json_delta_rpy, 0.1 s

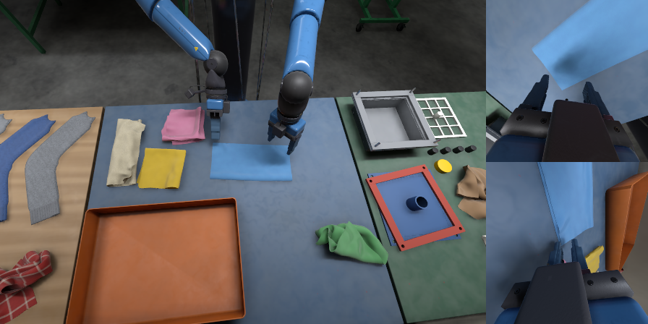R 360 -48 41, 68 0 -73, 73 -1 68, 20. L 404 170 76, 16 4 -99, -67 -73 -14, 69. Base. Camera 738 10 704, -39 5 -92, 0 100 6

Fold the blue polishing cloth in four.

{"left": {"position": {"x": 3.4, "y": -7.1, "z": 0.3}, "rotation": {"roll": -0.3, "pitch": 0.9, "yaw": 3.8}, "grip": 0.76}}
